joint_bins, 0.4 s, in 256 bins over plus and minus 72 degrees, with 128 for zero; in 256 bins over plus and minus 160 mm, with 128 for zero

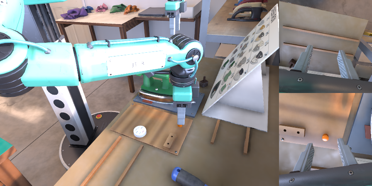R joints 31 49 -50 92 55 -82 32, 541 -363 856, 0 -1 -100, 0 100 -1, 48. L joints 91 20 -116 102 -95 65 -117, 517 44 987, -1 1 -100, 33 94 0, 50. Torso joints 801. Base. Camera 528 -794 1254, -20 79 -58, 98 17 -11

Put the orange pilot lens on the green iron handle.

126 125 127 122 125 133 126 43 128 128 128 128 128 128 128 116 128 128 128 128
